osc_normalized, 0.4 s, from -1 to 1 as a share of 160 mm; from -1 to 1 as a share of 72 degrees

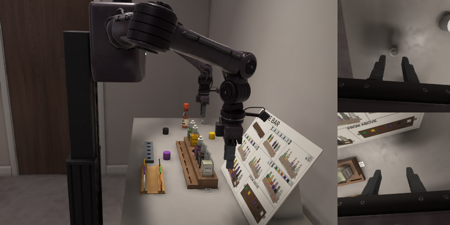R 386 -376 1058, 0 0 -100, -15 -99 0, 50. L 490 545 930, 0 0 -100, 0 -100 0, 32. Base. Camera 137 -1172 1432, 8 96 -27, 100 -8 3

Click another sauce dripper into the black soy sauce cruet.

[0.000, 0.000, 0.000, 0.000, 0.000, 0.000, 0.09, 0.005, 0.001, -0.183, 0.000, 0.000, 0.000, 0.41, 0.000, 0.000, 0.000]
